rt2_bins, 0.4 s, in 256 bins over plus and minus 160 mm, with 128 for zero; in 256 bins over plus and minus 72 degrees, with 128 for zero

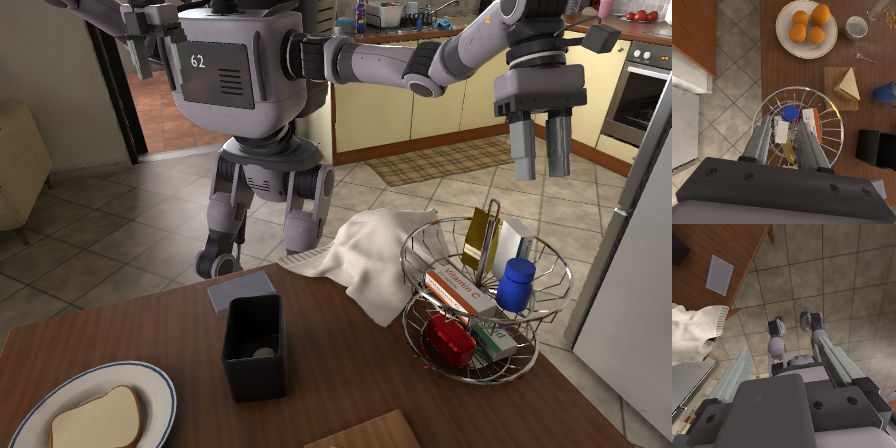R 338 45 377, 0 0 -100, 0 -100 0, 94. L 427 746 332, 39 26 -88, 55 -83 -1, 36. Camera 967 703 568, -76 -35 -55, -41 91 -2

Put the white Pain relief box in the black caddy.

0 128 128 128 128 128 128 0 126 128 88 128 126 131 158
